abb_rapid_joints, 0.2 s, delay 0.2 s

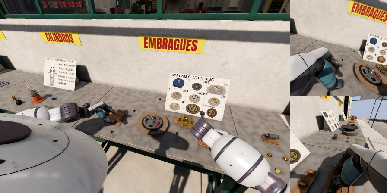R joints 79 65 -54 119 28 -107 144, 705 -455 30, 49 -5 -87, -9 -100 0, 25, tips 22 27 153, 22 89 154, 9 55 93. L joints 82 72 -55 131 49 -46 96, 667 181 121, 17 -69 -71, -97 -25 0, 26, tips 21 -26 153, 22 -91 155, 9 -55 93. Torso joints 368. Base. Camera 113 -175 704, 80 20 -57, 23 -97 -2
T_ROB_R: MoveAbsJ [78.6,64.7,-53.9,119.0,27.6,-107.3,144.0], vmax, fine, tool0;
T_ROB_R: g_MoveTo 24.7;
T_ROB_R: Set_thumb [21.7,26.8,153.2];
T_ROB_R: Set_index [22.0,89.2,154.3];
T_ROB_R: Set_middle [8.8,54.5,92.9];
T_ROB_L: MoveAbsJ [81.7,72.3,-55.0,131.1,49.1,-46.0,96.3], vmax, fine, tool0;
T_ROB_L: g_MoveTo 26.4;
T_ROB_L: Set_thumb [20.9,-25.7,153.3];
T_ROB_L: Set_index [22.0,-90.5,155.0];
T_ROB_L: Set_middle [8.6,-54.6,92.6];
Set_torso [368.4];
Set_base [0.0,0.0,0.0];

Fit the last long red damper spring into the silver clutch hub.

T_ROB_R: MoveAbsJ [78.3,64.6,-54.0,118.8,27.2,-107.0,144.2], vmax, fine, tool0;
T_ROB_R: g_MoveTo 22.5;
T_ROB_R: Set_thumb [20.8,29.8,153.2];
T_ROB_R: Set_index [22.0,87.2,154.3];
T_ROB_R: Set_middle [8.8,54.7,92.4];
T_ROB_L: g_MoveTo 26.9;
T_ROB_L: Set_thumb [21.0,-25.7,153.3];
T_ROB_L: Set_index [21.5,-90.5,155.1];
T_ROB_L: Set_middle [8.0,-54.4,92.7];
